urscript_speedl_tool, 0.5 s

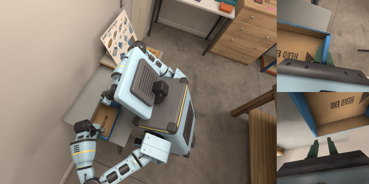R -140 886 417, -47 87 13, -28 -1 -96, 30. L -125 992 184, 45 88 -13, -28 0 -96, 9. Base. Camera 1881, 10 87 49, 99 -12 0

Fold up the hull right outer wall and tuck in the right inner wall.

speedl(in_tool([0.015, -0.218, -0.052, 0.01, 0.82, 0.04]), a=5) # right
rq_move(186) # right
speedl(in_tool([0.006, -0.067, 0.004, -0.01, -0.01, 0.00]), a=5) # left
rq_move(186) # left
set_base([0.000, 0.000, 0.000])
